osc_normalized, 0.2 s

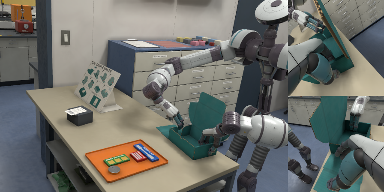R 563 -147 64, -50 -11 -86, -8 99 -8, 80, tips 21 8 153, 30 109 154, 6 109 154. L 571 164 34, 0 0 -100, -1 100 0, 3, tips 20 -49 151, 28 -72 153, 5 -74 153. Base. Camera 1571 1039 759, -51 -79 -33, -85 51 9

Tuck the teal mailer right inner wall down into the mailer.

[0.068, -0.136, 0.026, -0.022, -0.252, -0.112, -0.35, 0.000, 0.000, 0.000, 0.000, 0.000, 0.000, 0.000, 0.000, 0.000, 0.000, 0.000, 0.000, 0.000, 0.000, 0.000, 1.00, 0.000, 0.000, 0.000, 0.000, 0.000, 0.000, 0.000, 0.000, 0.000, 0.000, 0.000, 0.000]
